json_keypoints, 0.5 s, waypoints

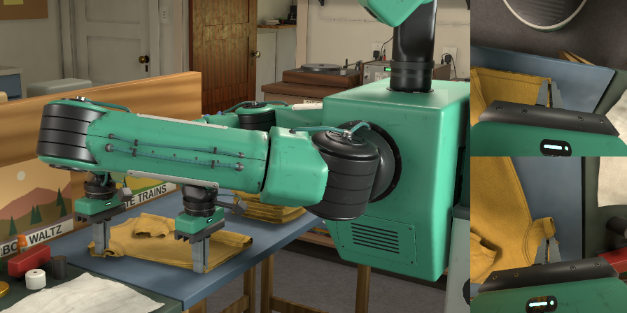R 670 160 17, -1 2 -100, 0 100 2, 5. L 435 109 15, 1 -3 -100, 2 100 -3, 5. Base. Camera -310 1120 579, 53 -81 -25, -84 -55 1
{"right": {"points": [670.6, 157.7, 136.7, 669.7, 147.7, 16.5, 669.7, 172.4, 17.0]}, "left": {"points": [434.3, 112.5, 134.5, 435.7, 122.2, 14.2, 435.3, 96.8, 14.8]}, "base": [0.0, 0.0, 0.000]}

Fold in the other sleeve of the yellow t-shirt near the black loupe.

{"right": {"points": [670.4, 127.6, 162.4, 669.5, 130.7, 41.7, 669.5, 157.1, 45.3]}, "left": {"points": [432.2, 91.3, 142.5, 434.6, 112.9, 24.0, 434.3, 92.8, 22.1]}, "base": [0.0, 0.1, 0.000]}
